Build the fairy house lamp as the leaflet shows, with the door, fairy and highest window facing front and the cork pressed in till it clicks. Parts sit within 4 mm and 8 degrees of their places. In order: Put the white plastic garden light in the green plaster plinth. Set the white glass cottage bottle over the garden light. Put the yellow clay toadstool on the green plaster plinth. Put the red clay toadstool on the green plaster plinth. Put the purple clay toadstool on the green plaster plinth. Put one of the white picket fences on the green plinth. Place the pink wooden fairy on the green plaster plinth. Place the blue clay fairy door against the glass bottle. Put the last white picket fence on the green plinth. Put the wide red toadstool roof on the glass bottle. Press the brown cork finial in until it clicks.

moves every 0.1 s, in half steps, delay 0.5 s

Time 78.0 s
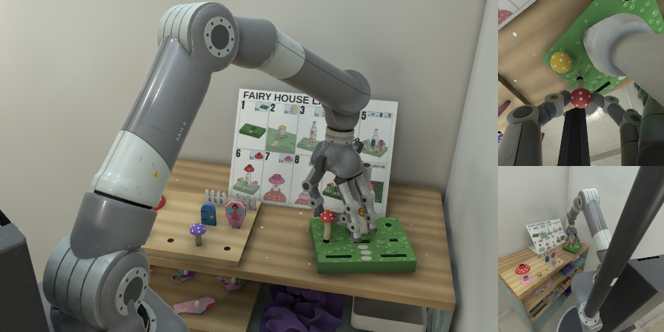C530 R543677504494599489572496430032t500472676i530595676m500527678r470595677e478562459

R500510500
R500510500
R500510500
R500510500
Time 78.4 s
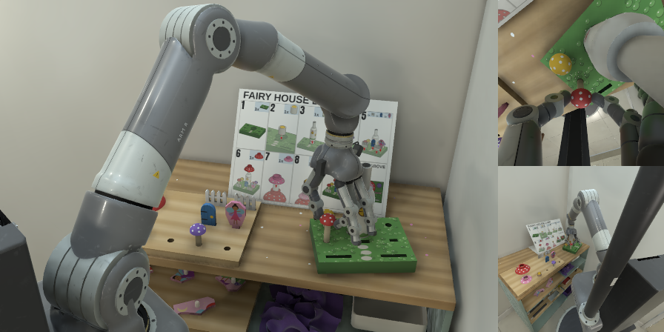C530 R543679504494599489572496430032t500472676i530595676m500527678r470595677e478563459

R500510498
R500506498
R500502500
R500500500
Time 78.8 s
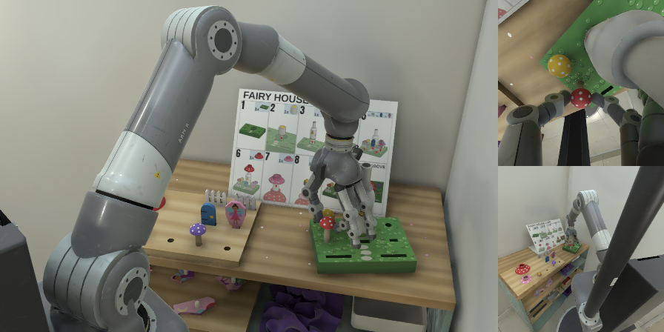C530 R543682504494599489572496430032t500472676i530595676m500527678r470595677e479564460

hold
hold
hold
hold
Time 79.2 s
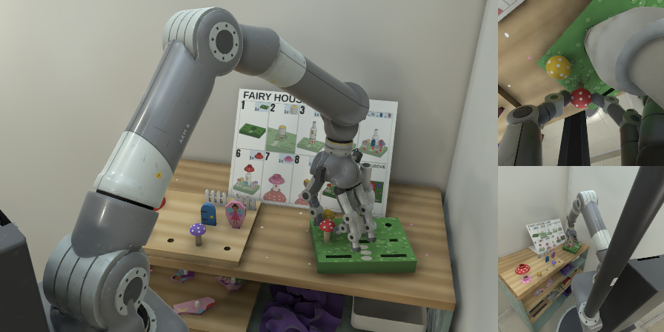C530 R543683504494599489572496430031t500472676i530595676m500527678r470594677e479564460

hold
Rt500506498m500491497
R500498500t500501500m500499500
Rt500498500m500501500
Rt500497500m500502500
Rt500496500m500503500
R500498500t500494500i500508496m500505500r500509496
R500484500i500517491r500517491
R496468500i500517490r500522486
R484454499i500516489r500519487
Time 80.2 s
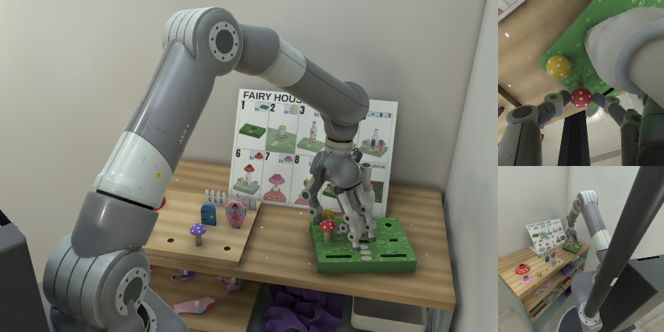C530 R543683504494599489572496430036t500470676i530595676m500529678r470594677e479564460

R466448500502498498500i500514489r500513490
R426456503502494498500i500511492r500507494
R388470503502494498500i500507495r500504496
R372486505504492496500
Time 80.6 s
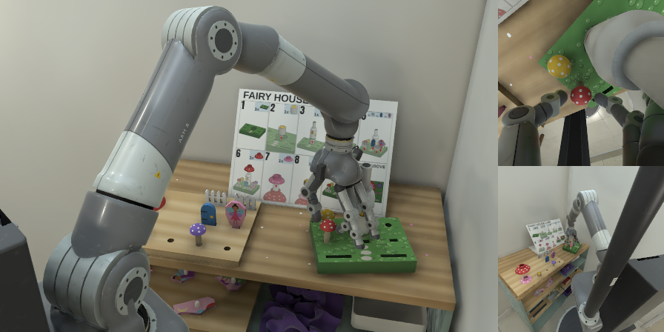C530 R542679504494599489572496430046t500464676i530609669m500534678r470610669e478562459

R370498505504492496500
R370506503504492498500
R368512505504492498500i500502498
R368516505504492496500i500502498
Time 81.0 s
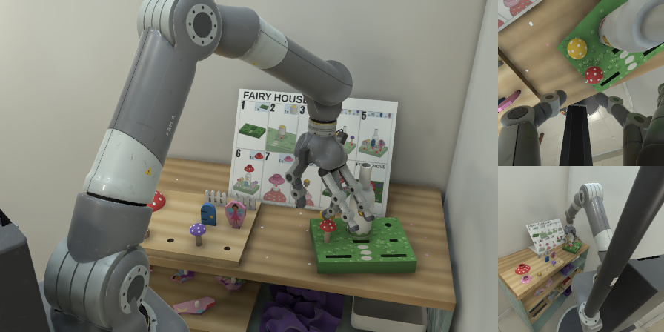C530 R527670505496599491574496432047t500464676i530624657m500534678r470623658e467553452

R372518505504492496500
R384520504504492498500
R404524502
R436524502502498500500i500503497
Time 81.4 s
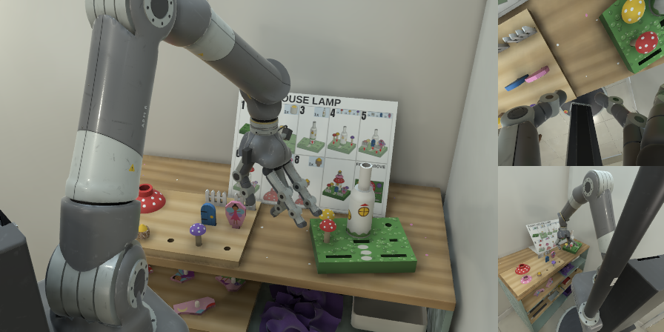C530 R498671506500600494578496437047t500464676i530623659m500534678r470624657e453544443

R466522500
R488512499
hold
hold
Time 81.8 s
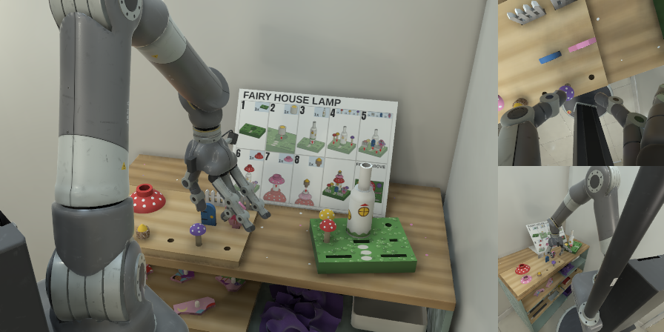C530 R472676507503600497581495441047t500464676i530623659m500534678r470624657e445542439

R500508502
R500518502
R502528500
R502532500
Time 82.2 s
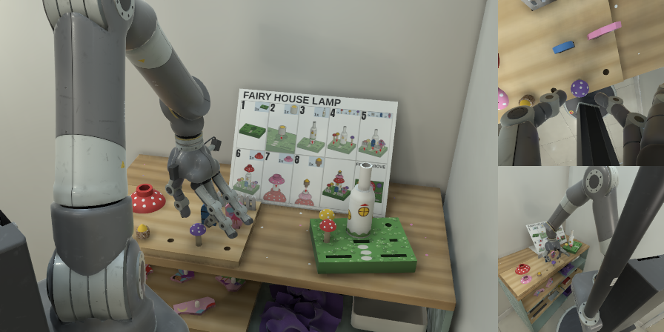C530 R467679507504600497581496441047t500464676i530622659m500534678r470624657e443542440

R500526500
R500520500
R500512500
hold
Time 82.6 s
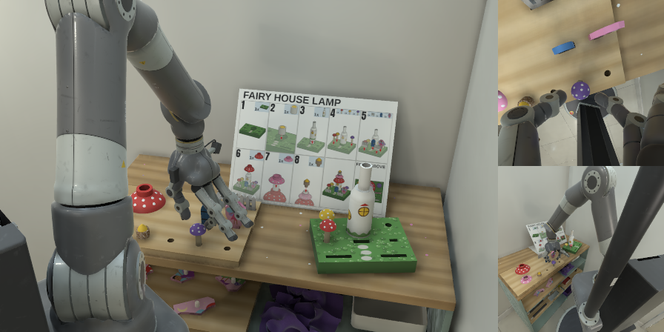C530 R467682507503600497581496441047t500464676i530622659m500534678r470624657e443544442

hold
hold
Rt500505500i500502498m500495500
hold
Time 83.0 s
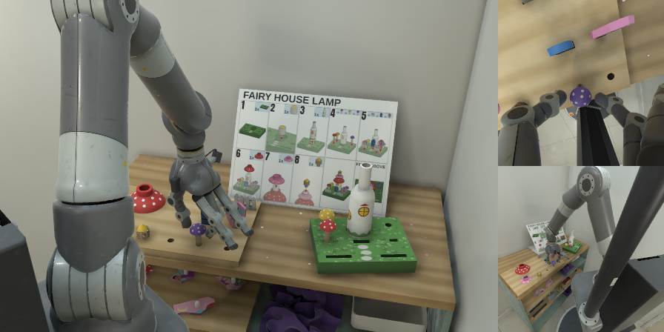C530 R468687507503600497581496441047t500464676i530622659m500534678r470624657e444545446

R500502500t500505500m500495500
Rt500505500m500495500
Rt500505500m500495500
R500496498t500501500m500499500
R500484498t500504499i500502498m500493498r500498502
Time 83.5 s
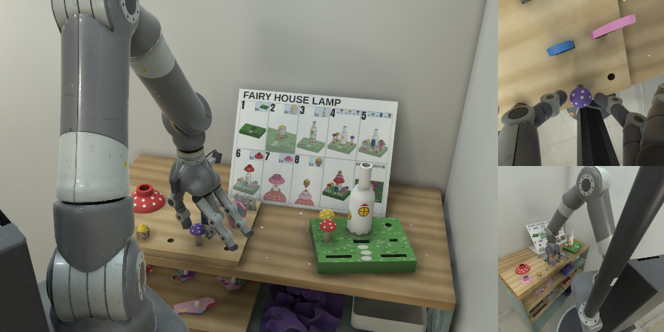C530 R468687507503600497581496441041t500467676i530622660m500531678r470624657e444545446

R500470500t500508497i500498501m500486495r500495505
R502450500t500512496i500494504m500481493r500493506
R506432502i500493505m500483494r500492506
R516408505i500495503m500482494r500492506
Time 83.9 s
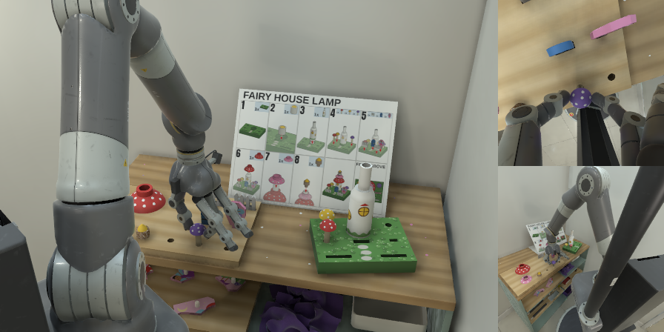C530 R467687507503600497581496441035t500470676i530621660m500528679r470624657e444545446

R530392506t500512497i500499501r500492506
R553394510i500501499r500492505
R573404517r500492505
R592424524r500492505
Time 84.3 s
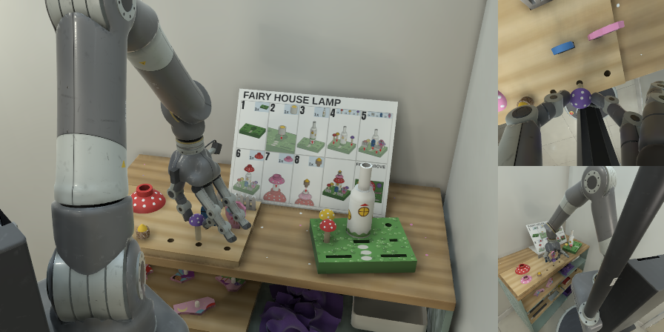C530 R468677507503600498581496441032t500471676i530611668m500526678r470617663e444542438

R606442525i500496502r500492505
R616462526i500494503r500492504
R622478528i500494504r500495502
R622490530i500494503r500497501
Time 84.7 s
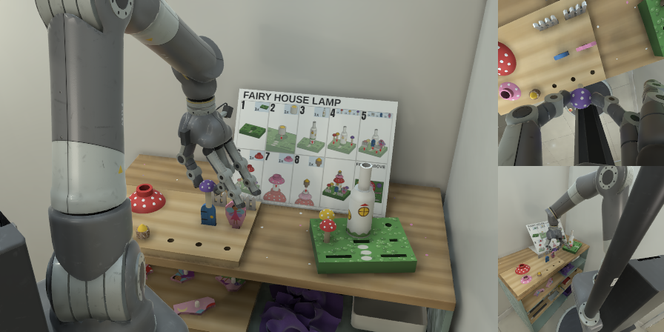C530 R479653510503600498581496441032t500471676i530608670m500526678r470607670e446538429

R622494528r500496501
R624494526i500498501
R624496526i500498501r500498501
R622496524
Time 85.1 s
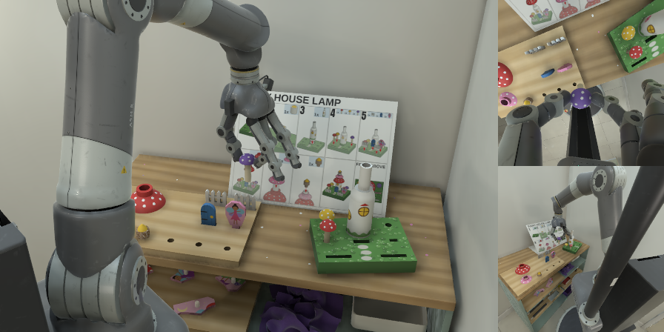C530 R504644516503600497581496441032t500471676i530603673m500526678r470598675e452542438

R624496520
R625494514502502498500
R625496508
R618498496
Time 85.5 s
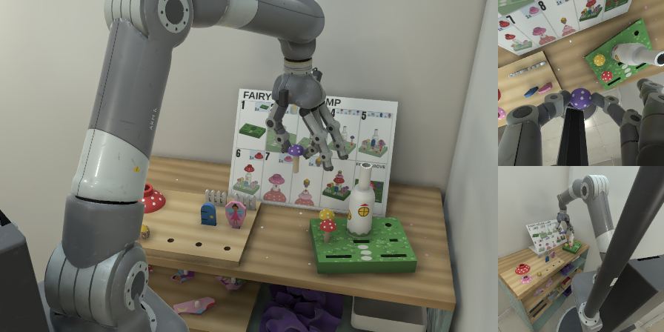C530 R531642522503600497581496441032t500471676i530599675m500526678r470594676e465552452

R607506483
R585536478
R565572480
R543600487
